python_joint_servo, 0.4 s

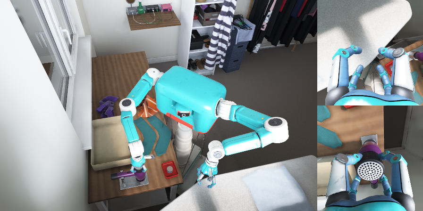R joints 90 14 -70 52 87 -91 61, 544 -11 191, 0 0 -100, 100 -9 0, 50, tips 0 -31 122, 32 0 122, 0 32 122, -32 0 122. L joints 126 88 -123 125 -91 60 36, 439 352 280, 37 5 -93, 87 -37 33, 53, tips 0 33 123, 34 0 123, 0 -34 123, -33 0 123. Torso joints 438. Base. Camera 952 431 1382, -54 -39 -74, -58 81 0
right.servo_j([1.575, 0.248, -1.230, 0.916, 1.514, -1.583, 1.060])
right.gripper.move(0.050)
right.move_thumb(0.000, -0.031, 0.122)
right.move_index(0.032, 0.000, 0.122)
right.move_middle(0.000, 0.032, 0.122)
right.move_ring(-0.032, 0.000, 0.122)
left.servo_j([2.195, 1.535, -2.144, 2.185, -1.590, 1.046, 0.636])
left.gripper.move(0.053)
left.move_thumb(0.000, 0.033, 0.123)
left.move_index(0.034, 0.000, 0.123)
left.move_middle(0.000, -0.034, 0.123)
left.move_ring(-0.033, 0.000, 0.123)
torso.move(0.438)
base.move(0.000, 0.000, 0.000)

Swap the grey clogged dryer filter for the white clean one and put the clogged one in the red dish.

right.servo_j([1.576, 0.245, -1.237, 0.912, 1.513, -1.577, 1.976])
right.gripper.move(0.035)
right.move_thumb(0.000, 0.000, 0.106)
right.move_index(-0.011, 0.002, 0.096)
right.move_middle(0.000, -0.010, 0.096)
right.move_ring(0.010, 0.002, 0.096)
left.servo_j([2.194, 1.534, -2.145, 2.184, -1.590, 1.045, 0.635])
left.gripper.move(0.054)
left.move_index(0.033, 0.000, 0.123)
